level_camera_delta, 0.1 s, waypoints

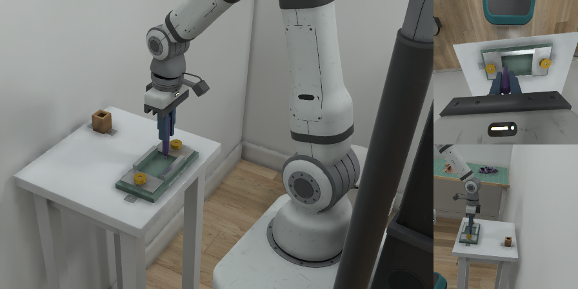R -75 714 1068, -1 100 -1, -47 -1 -88, 15. Base. Camera 803, 3 57 82, 100 -5 0

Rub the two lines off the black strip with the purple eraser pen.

R470502434501500499485
